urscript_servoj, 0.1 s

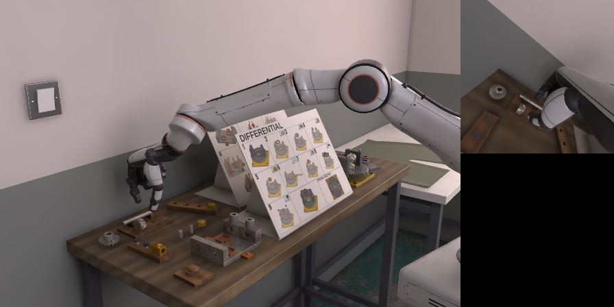R joints -35 51 59 -41 36 34, 793 460 948, 13 2 -99, 97 22 14, 21, tips 21 37 177, 22 97 178, 9 62 105, -14 57 94, -30 56 85. Torso joints 516. Base. Camera -336 1007 1457, 77 -57 -29, -60 -80 -2
servoj([-0.6118, 0.8981, 1.0248, -0.7116, 0.6288, 0.5993])
rq_move(215)
set_thumb([0.021, 0.037, 0.177])
set_index([0.022, 0.097, 0.178])
set_middle([0.009, 0.062, 0.105])
set_ring([-0.014, 0.057, 0.094])
set_little([-0.030, 0.056, 0.085])
set_torso([0.516])
set_base([0.000, 0.000, 0.0000])

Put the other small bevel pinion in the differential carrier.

servoj([-0.6220, 0.9160, 1.0131, -0.7301, 0.6281, 0.6358])
set_thumb([0.021, 0.036, 0.177])
set_index([0.021, 0.096, 0.178])
